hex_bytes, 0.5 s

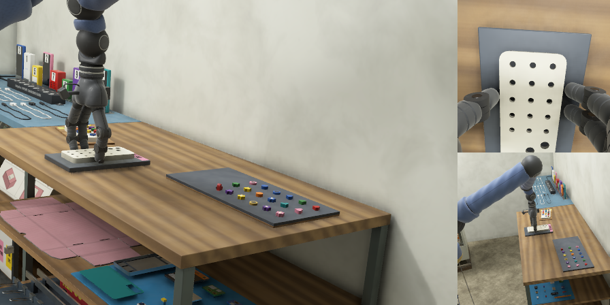R -310 393 1632, 1 100 1, -62 0 78, 84, tips 0 -56 177, 15 49 178, -15 52 178. Base. Camera 429, 2 22 97, 100 -9 0

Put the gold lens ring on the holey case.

7FC7FC65B8008008006EA8008008008008107F980080B7FF800800800
